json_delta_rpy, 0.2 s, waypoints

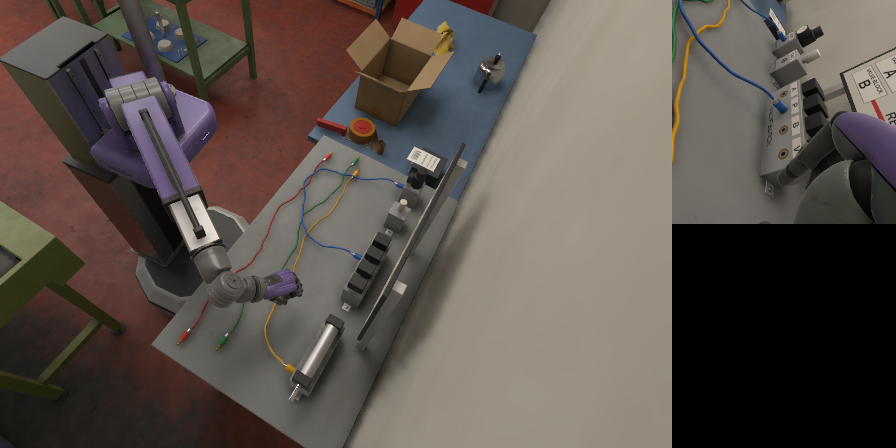R 642 -242 119, 39 0 -92, 39 90 17, 17, tips 15 23 122, 15 72 123, 6 36 87, -8 31 79, -18 32 70. Base. Camera 811 -568 1126, -13 50 -86, 91 40 10

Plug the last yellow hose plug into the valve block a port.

{"arm": {"position": {"x": -4.0, "y": 55.9, "z": -1.1}, "rotation": {"roll": 4.3, "pitch": 5.1, "yaw": -6.8}, "thumb": {"thumb_x": -0.4, "thumb_y": -0.1, "thumb_z": 0.0}, "index": {"index_x": -0.6, "index_y": 0.7, "index_z": -0.1}, "middle": {"middle_x": -0.2, "middle_y": -0.4, "middle_z": -0.6}, "ring": {"ring_x": 0.0, "ring_y": -0.1, "ring_z": -0.3}, "little": {"little_x": 0.2, "little_y": 0.2, "little_z": 0.5}}, "base": {"forward": -0.1, "left": 0.0, "turn_left": 0.0}}
